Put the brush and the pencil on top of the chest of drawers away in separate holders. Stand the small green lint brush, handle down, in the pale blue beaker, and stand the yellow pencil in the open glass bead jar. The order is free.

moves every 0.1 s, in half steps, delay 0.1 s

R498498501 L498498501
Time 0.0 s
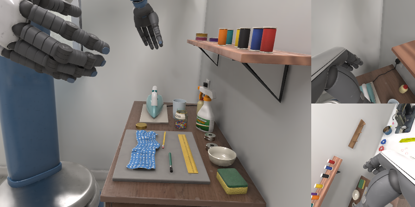C517 R468503367574526562548543424136t521485675i530648677m506649678r482650673l460647646e319508415 L505514547540591488502486401136t521515675i530352677m506351678r482350673l460353646e521418615

R498502501 L498502501
R498516501e506518498 L498516501e501518496
R497534503e506536498 L498534501e501536496
R497550503e504548501 L498550501e501550496
R498552501e504546501 L498552501e502548493
R498548501e506544500 L496548501e501548496
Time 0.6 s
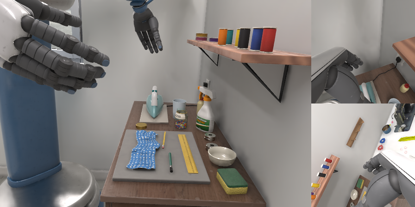C517 R468511367574527562548543424136t521484675i530648677m506649678r482650673l460647646e319516415 L505522547540591488502486401136t521515675i530352677m506351678r482350673l460353646e521427614

R498542501e506544498 L496542501e501544498
R498538501e506544498 L497540503e501544498
R496538501e505544496 L499538502e501542498
R498528501e507540494 L498528501e500538500
R498512501 L498512501
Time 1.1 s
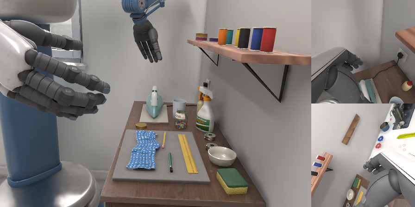C517 R468521367574526562548543424136t521484675i530648677m506649678r482650673l460647646e319525415 L505533547540591488502486401136t521515675i530352677m506351678r482350673l460353646e521436614

hold
hold
hold
hold
hold
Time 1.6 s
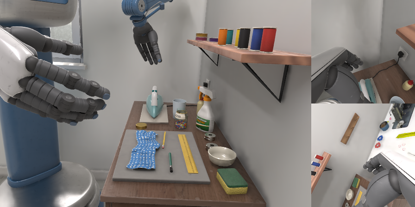C517 R468523367574526562548543424136t521484675i530648677m506649678r482650673l460647646e319528415 L505534547540591488502486401136t521515675i530352677m506351678r482350673l460353646e521438615

Ri499500500m500497500
Ri497500500m500473498r500485502l500497502
Ri494500500m501438479r501441491l502469509
Ri493500499m502424446r502417458l509424494 L498498501
Rm503446440r503431425l510414454
Rm502478458r502469435l506446436
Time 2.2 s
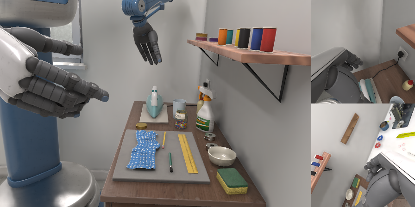C517 R468523367574526562548543424110t521484675i524647677m507584654r483588660l464608655e319528415 L505534547540591488502486401136t521515675i530352677m506351678r482350673l460353646e521438615

Rl501487452
Rm500498491r501500492l499502479
Ri500501500m500500493r501500497l501502491
R501500502498498501500t500503501i500498500m500500495
R504504505496496499500t500507501i500494500
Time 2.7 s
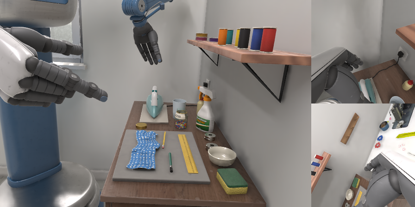C517 R468523367574526562548543424097t521484675i522643678m509562607r486557595l469555587e319528415 L505534547540591488502486401136t521515675i530352677m506351678r482350673l460353646e521438615

R509510510494494500500t500510501i500491500
R516516514490490501500t500511501i500491500
R523520516484486502500t499510500i499491500
R528528519480484501500t499510500i499490500
R529532523480482501500t500510500i500489500
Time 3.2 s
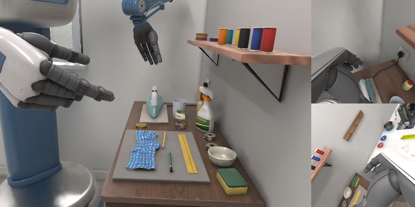C517 R472527370568533566555537425074t521500677i521629678m509562606r486557594l470556584e323527413 L505534547540591488502486401136t521515675i530352677m506351678r482350673l460353646e521438615

R529532523480482501500t500510500i500489500
R529530523480482501500t500511500i500490500
R530532525478482502500t500510500i500490494
R532530524478480502500t500509499i500490487
R531532523478482502500t500509494i501490482
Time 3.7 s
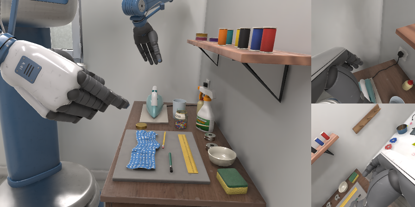C517 R478536376557545569566525429051t521515677i521613677m509562606r486557594l470556584e328526411 L505534547540591488502486401136t521515675i530352677m506351678r482350673l460353646e521438615

R532530524480482501500t500510487i502491485
R532532524480482501500t501509484i502491492
R532530524478482502500t500503491i501491497
R530532525478482502500t501504491i501490499
R530530525478482502500t502506494i501494500
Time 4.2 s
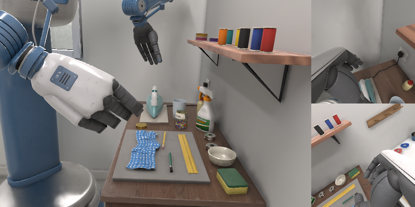C517 R486545382545558568577514438029t522529661i524596657m509562605r486557594l470556584e337524409 L505534547540591488502486401136t521515675i530352677m506351678r482350673l460353646e521438615

R530532525480482501500t502509495i501495500
R532530526480482501500t501510498
R530532527478482502500t501508499
R532530526478482502500t501503500
R530532527478480502500t501502500i500499500
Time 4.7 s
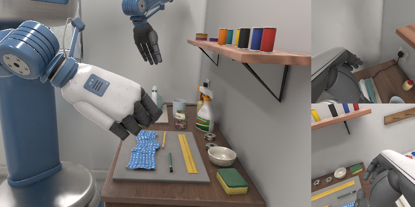C517 R495556389531572562587504451012t524541655i525589657m509562605r486557594l470556584e348522408 L505534547540591488502486401136t521515675i530352677m506351678r482350673l460353646e521438615

R530532525480480501500t500502500
R530532525480482501500t500499500
R530532527478482502500t500503498i500495498m500500499r500500499l500500499
R530532527478482502500t500502500i500499500m500500501r499500500l500499500
R530530527477482500500t500503499i500498499m500501500l501500500
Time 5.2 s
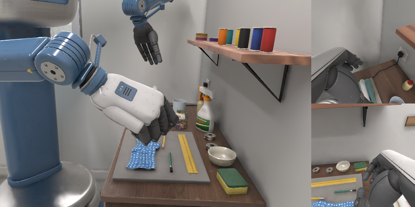C517 R503565395520583552594498467009t525543654i525587656m509562605r486557593l470556584e358520408 L505534547540591488502486401136t521515675i530352677m506351678r482350673l460353646e521438615

R530532527479482500500t500501501i500502501m500500501r500500501l500500501
R528532527478482502500
R530530527480482501500
R528532527478482502500
R528532527479482500500
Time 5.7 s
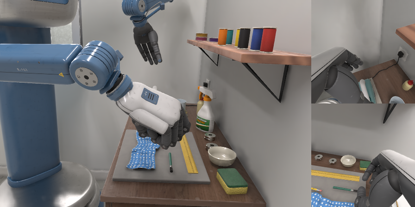C517 R510574401511592539599495484008t525545655i525588657m509562606r486557594l469555585e369517410 L505534547540591488502486401136t521515675i530352677m506351678r482350673l460353646e521438615

R526530526479482500500
R523526523482484501500
R517518518486488502500
R511512511492494500500
R504506505496496499500
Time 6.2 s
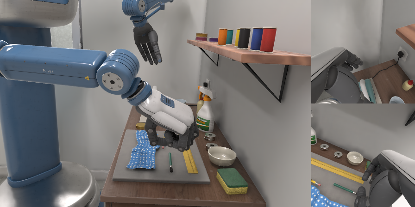C517 R516582406505597526600495499008t525545655i525588657m509562606r486557594l469555585e377515413 L505534547540591488502486401136t521515675i530352677m506351678r482350673l460353646e521438615

hold
hold
hold
hold
hold
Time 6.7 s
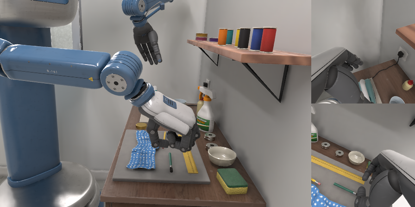C517 R517583406505597525600495500008t525545655i525588657m509562606r486557594l469555585e377515413 L505534547540591488502486401136t521515675i530352677m506351678r482350673l460353646e521438615

R496496501
hold
hold
R496496501
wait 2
R498508501
R498520501
R496540501
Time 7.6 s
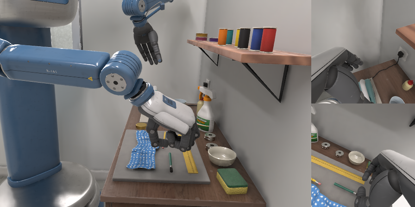C517 R517583406505597525600495500008t525545655i525588657m509562606r486557594l469555585e377516414 L505534547540591488502486401136t521515675i530352677m506351678r482350673l460353646e521438615

R496554501
R497560503
R499552502
R498540501
R496528499
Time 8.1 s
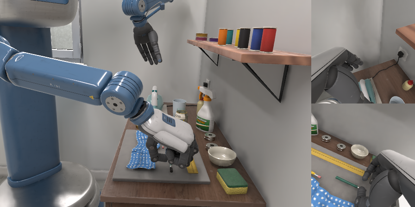C517 R517597407505597525600495500008t525545655i525588657m509562606r486557594l469555585e381517418 L505534547540591488502486401136t521515675i530352677m506351678r482350673l460353646e521438615

R496516501
R496508501
hold
hold
hold
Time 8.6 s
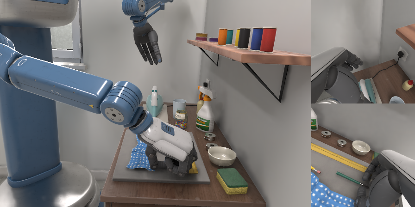C517 R517600407505597525600495500008t525545655i525588657m509562606r486557594l469555585e381517419 L505534547540591488502486401136t521515675i530352677m506351678r482350673l460353646e521438615

R498500501
R498504501
hold
hold
Rt499500500
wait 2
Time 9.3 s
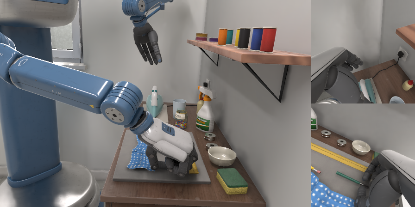C517 R517601407505597524600495500007t525546654i525588657m509562606r486557594l469555585e382517419 L505534547540591488502486401136t521515675i530352677m506351678r482350673l460353646e521438615

R496498499
Rt499501501i500498500
Rt500504501i500495500
R496498501i500494500
Rt500504500i501494499
Rt500503500i501494499
Ri501495500
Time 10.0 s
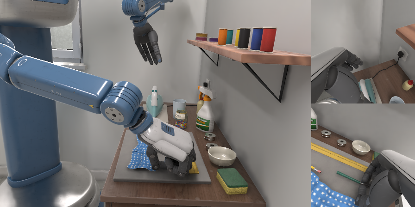C517 R517601407505597524600495500000t525550654i526582657m509561605r486557594l469555585e381517419 L505534547540591488502486401136t521515675i530352677m506351678r482350673l460353646e521438615

Rt499503500i500495500
Rt499503500i500495500
Rt500504500i499500500
Rt500504500i500502500
Rt500499500i500499500
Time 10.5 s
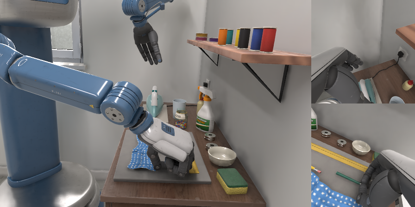C517 R517601407505597525600495500000t524555654i526578657m509561606r486557594l469555585e382517419 L505534547540591488502486401136t521515675i530352677m506351678r482350673l460353646e521438615

R498492501t500500499i501495498m500500498r500501498l501500498
R498484501t500501499i501494498m500500496r500500496l501501496
R498468501m500500495r500500496
R496452499t501504498m500500495r500500496l501501496
R498440501m500500495r500500496l501501497
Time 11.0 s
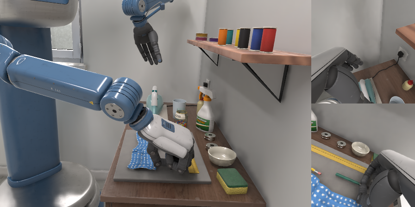C517 R517597407505597524600495500000t524554654i527575656m509562601r486557590l470556581e380517418 L505534547540591488502486401136t521515675i530352677m506351678r482350673l460353646e521438615

R496444501t501505498i501496498m500500496r500500496l501501497
R498462501t501506498i501495498m500500496r500501496l500501497
Ri501495497m500500496r500501496l500501497
Rm500500496r499501496l500501497
Rt500504498i500496498m500500496r499501496l500501497
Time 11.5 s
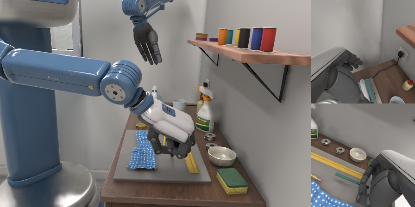C517 R517588407505597524600495500000t525554655i527575657m509562594r486558584l470558576e378517415 L505534547540591488502486401136t521515675i530352677m506351678r482350673l460353646e521438615

Rt500502499i500498499m500502498r499502498
R498494507499498498500m500501500r500502500l500499500
R498492517496496495500m500501502r500501502l501499502
R499488535493492491500m500500503
R501484556492488486500
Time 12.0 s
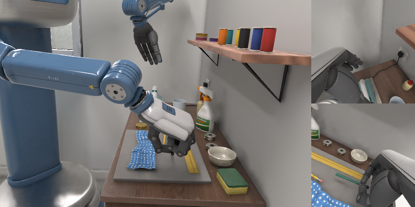C517 R517588409507597523600493502000t524554655i527575657m509563592r486560583l469558575e377517416 L505534547540591488502486401136t521515675i530352677m506351678r482350673l460353646e521438615

R504476576488484480500e477522515
R505472592485480477500r500500501
R504468598485476475500t500503498i500497498r499500500
R505466600484474473500t501504498m500500498r500500499l500500499
R505466594484474473500i501496498m500501497r500501497l500501498
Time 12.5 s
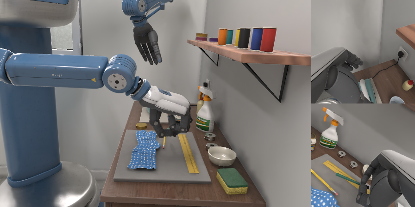C517 R520580432523596512594474523000t524554654i526575657m509563594r486559583l469558576e368525421 L505534547540591488502486401136t521515675i530352677m506351678r482350673l460353646e521438615

R505464592485474475500t501505498i501495498m500501497r500501497l500501497
R504464588485472477500t501506497i501495497m500501497r500501497
R504464588485472477500
R505464584485472477500
R506464581486472479500r499501499
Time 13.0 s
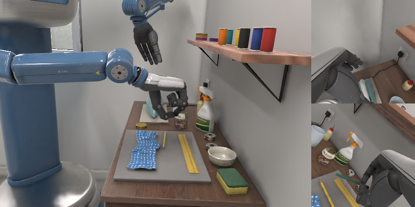C517 R522572452539592506581462545000t524554654i526575657m509564589r486560580l469559573e366527423 L505534547540591488502486401136t521515675i530352677m506351678r482350673l460353646e521438614

R505466578486470479500
R506466575484470480500
R506468573484470480500
R506468573486468479500
R505470569486468481500
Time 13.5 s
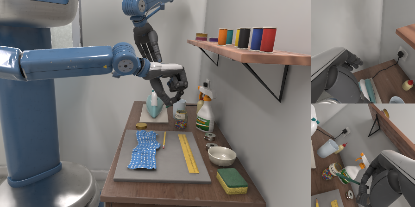C517 R525563473555583505556458571000t524554654i526575657m509564589r485561580l469559573e370525422 L505534547540591488502486401136t521515675i530352677m506351678r482350673l460353646e521438614

R506472567486468481500
R508474568486468481500
R510476566486468481500
R510476566487468483500
R509480564487468483500
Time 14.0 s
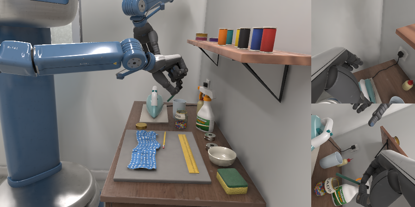C517 R528558489565575511530461587000t524554654i526575657m509564589r485561580l469559573e376522422 L505534547540591488502486401136t521515675i530352677m506351678r482350673l460353646e521438614

R509482564487468483500
R511486563487466483500
R513486563489466482500
R513490561489466482500
R515492560489468482500
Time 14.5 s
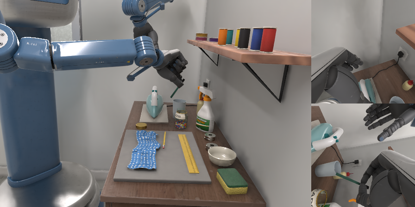C517 R532554507572565524495471595000t524554654i526575657m509564589r485561580l469559573e389519429 L505534547540591488502486401136t521515675i530352677m506351678r482350673l460353646e521438614

R517494560487468483500
R517496562487466483500e564472536
R515500562489466484500e571456526
R515502556490468486500e572448520
R513502548492472488500e567450523
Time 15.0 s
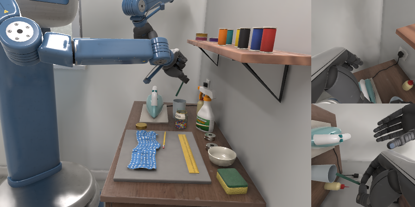C517 R536554522573558537467482593000t524554654i526575657m509564589r485561580l469559573e400514435 L505534547540591488502486401136t521515675i530352677m506351678r482350673l460353646e521438614

R510502537493478490500e554460522
R507500525496486493500e541470520
R502498516497492497500t501505498i501496498e527480515
Rt501504498e516488512
Rt500502499i500498499m500499501r500500501
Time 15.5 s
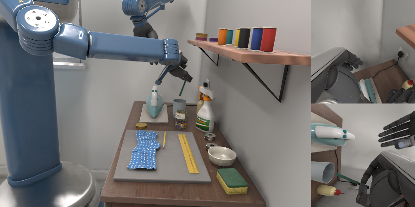C517 R539554530571554545453489588000t524554654i527575657m509564589r485561580l469559573e411505439 L505534547540591488502486401136t521515675i530352677m506351678r482350673l460353646e521438614

Rm500499503r500499502l501499502
Rm500499504r500499503l501499503
R498498499500498500500r500499503
R495504497500496500500
R495512495500492500500e517486508
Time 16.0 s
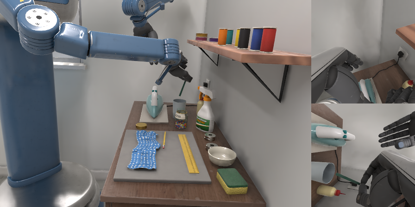C517 R539555530570555546452489587000t524554654i526575657m509563593r486559583l469558575e411505439 L505534547540591488502486401136t521515675i530352677m506351678r482350673l460353646e521438614

R490530494498490501500m500500502r500500501l501499501e526480511
R492542492498488501500e530476519
R492560494499490502500e529480529
R495566495e530484535
R496562499498498501500t501503499e523492539
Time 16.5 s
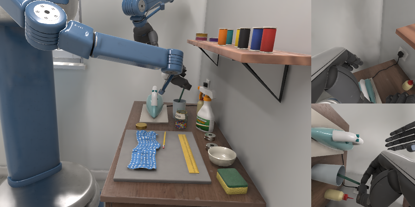C517 R537567529566556551445489583000t524554654i526575657m509563595r486559584l469557576e416501442 L505534547540591488502486401136t521515675i530352677m506351678r482350673l460353646e521438614

R496554499t501503498i501497498m500500499r500500499l500501499
R496542499t501504498i501496498m500500498r500501498l500501498
R496530501t501503498i501497498m500501497r500501497
R498516501i500498499m500500499r500500499
R496510501t500502499l501500500
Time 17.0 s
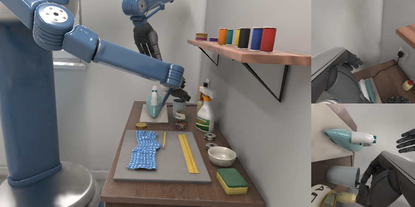C517 R537578529566556551445489583000t524554654i527575656m510563592r486560582l469558574e418502450 L505534547540591488502486401136t521515675i530352677m506351678r482350673l460353646e521438614

Rt500501500i500499500l500500501
Rt500499500i500501500
hold
Rt500499500i500501500
Rt500497500i500504500m500500502r500500502l501499501
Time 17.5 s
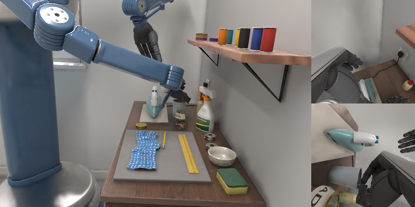C517 R537579529566556551445490583000t524553654i527576657m510563593r486560583l469558575e418502450 L505534547540591488502486401136t521515675i530352677m506351678r482350673l460353646e521438614

Rt500496500i499505500
Rt500493500i499509500m500499506r500498504l501498503
Rt500493500i499508500m499499507r500497505l501498504
Rt500496500i499506500m499500507r500497505l501498504
Rt500499500m500499505r500498504l501499503
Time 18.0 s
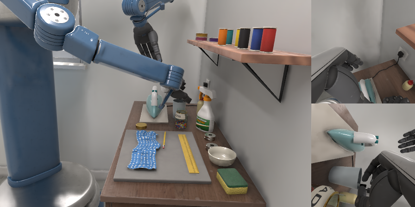C517 R537579529566556551445490583008t524545654i525587657m509562601r486556589l470555580e418502450 L505534547540591488502486401136t521515675i530352677m506351678r482350673l460353646e521438614

Rm500500503r500500503l501500503
Rm500500503r500500503
Rr500501502l500500502
Rr500501502l500500502
Rl500501502
hold
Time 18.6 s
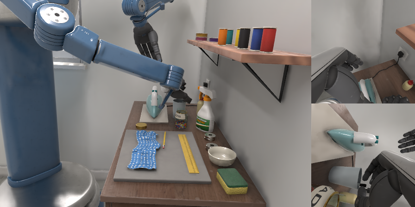C517 R537579529566556551445490583008t524545654i525588657m509561605r486557593l470555584e418502450 L505534547540591488502486401136t521515675i530352677m506351678r482350673l460353646e521438614

hold
hold
hold
R496496499
hold
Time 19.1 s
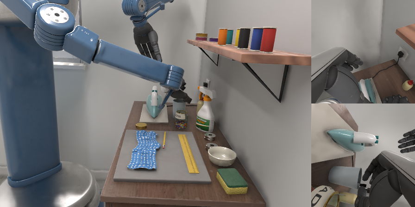C517 R537579528566556551445490583008t524545654i525588657m509561605r486557594l470556585e418502450 L505534547540591488502486401136t521515675i530352677m506351678r482350673l460353646e521438614

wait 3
Re500508523
Re495514528
Re496516530
Re497510528
R496492501
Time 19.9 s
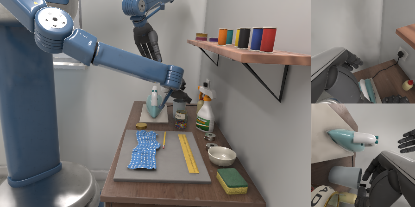C517 R537579528565556551445490583008t524545654i525588657m509561605r486557594l470556585e415506453 L505534547540591488502486401136t521515675i530352677m506351678r482350673l460353646e521438614

R496484501
R496472499
R492458494
R484444488
R476438480502504501500
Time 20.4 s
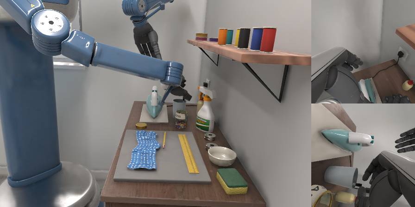C517 R537573528566556550445490583008t524545654i525588657m509561605r486557594l470556585e412507448 L505534547540591488502486401136t521515675i530352677m506351678r482350673l460353646e521438614

R469442471504508505500e470504436
R467454463507514509500e463506435
R470468459510520512500
R475482455511528516500
R482490457512532520500
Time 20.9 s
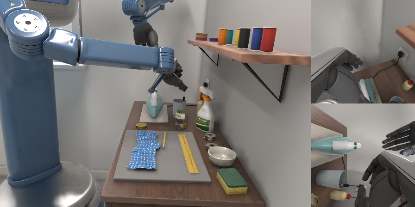C517 R530562520567559544457483589008t524545654i525588657m509561605r486557594l470556585e401510431 L505534547540591488502486401136t521515675i530352677m506351678r482350673l460353646e521438614

R484494459514532519500
R484494459514532519500
R484496457512534520500
R486496458512534520500e468498461
R486500458512534520500e471494462
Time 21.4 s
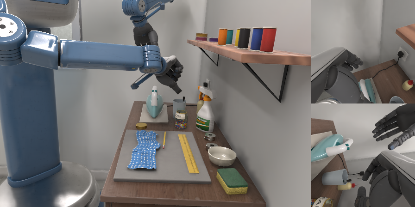C517 R527561509567567532485470594008t524545654i525588657m509561605r486557594l470556585e393512423 L505534547540591488502486401136t521515675i530352677m506351678r482350673l460353646e521438614

R486500456512534520500e475490461
R486502458512534520500e477486463
R486504458511534518500e483480461
R486504458511532518500
R486506458512532520500e487480466
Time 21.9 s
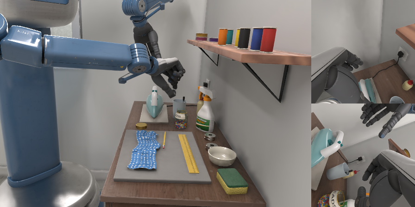C517 R524563497561577519523461589008t524545654i525588657m509561605r486557594l470556585e385507409 L505534547540591488502486401136t521515675i530352677m506351678r482350673l460353646e521438614

R486508458512534520500e485492477
R487510460510534520500e479508491
R487512460510534520500e469528509
R489512460512534520500e465544524
R488516458512534520500e462552533
